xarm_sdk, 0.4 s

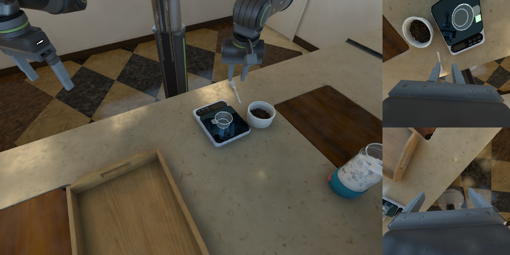R 599 14 232, 0 0 -100, 0 -100 0, 110. L 320 446 146, -17 -5 -98, 26 -96 0, 28. Camera 856 505 528, -59 -25 -77, -35 94 -3
right.set_servo_cartesian([598.9, 13.9, 232.2, 179.9, 0.2, -0.1])
right.set_gripper_position(850)
left.set_servo_cartesian([319.7, 446.1, 145.8, 179.8, 10.5, 15.3])
left.set_gripper_position(216)

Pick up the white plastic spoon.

right.set_servo_cartesian([598.9, 14.0, 232.3, 180.0, 0.1, -0.1])
left.set_servo_cartesian([269.3, 447.6, 85.6, 180.2, 16.6, 24.4])
